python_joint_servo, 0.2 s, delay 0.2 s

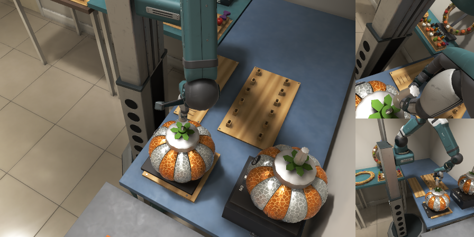R joints 62 46 101 71 -171, 222 -343 287, -9 -3 -100, -37 93 1, 7, tips 16 32 124, 16 62 125, 7 45 63. Torso joints 935. Base. Camera 419 -863 978, -23 56 -79, 92 38 0
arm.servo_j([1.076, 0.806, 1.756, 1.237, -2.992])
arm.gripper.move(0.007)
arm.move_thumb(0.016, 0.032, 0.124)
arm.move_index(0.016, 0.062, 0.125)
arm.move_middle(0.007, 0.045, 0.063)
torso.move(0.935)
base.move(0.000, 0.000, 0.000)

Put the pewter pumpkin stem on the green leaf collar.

arm.servo_j([1.083, 0.852, 1.707, 1.236, -2.990])
arm.gripper.move(0.000)
arm.move_thumb(0.016, 0.044, 0.120)
arm.move_index(0.017, 0.050, 0.121)
